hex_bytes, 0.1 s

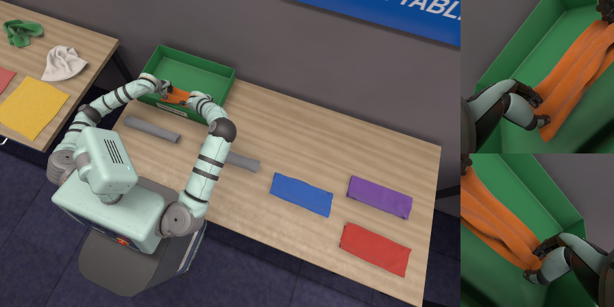R -117 1098 638, -4 100 -9, 38 10 92, 30, tips 13 19 104, 17 62 106, 4 61 106. L -312 1098 715, -4 99 -9, -39 -10 -92, 25, tips 13 -21 104, 18 -59 106, 3 -59 105. Base. Camera 1122, 0 94 34, 100 0 0

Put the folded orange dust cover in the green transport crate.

7FD81E7B17DF7E97FF9BD8008008008008008008007F38018007E97A281F80E801A538008008008058197FB800800800800800800
